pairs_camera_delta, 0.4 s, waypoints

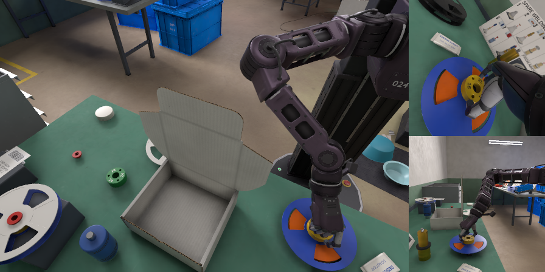R 286 231 555, -1 68 74, 8 73 -67, 35, tips 13 7 95, 13 72 96, 5 38 52, -8 35 47, -18 35 43. Base. Camera 617, -1 -67 -74

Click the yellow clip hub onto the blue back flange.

position x=+1 y=+1 z=+2 grip=-15 thumb thumb_x=+0 thumb_y=+9 thumb_z=+0 index index_x=+1 index_y=-9 index_z=-1 middle middle_x=+0 middle_y=+0 middle_z=+1 ring ring_x=+0 ring_y=+0 ring_z=+0 little little_x=+0 little_y=+0 little_z=+0 | base forward=+0 left=+0 turn_left=+0.0
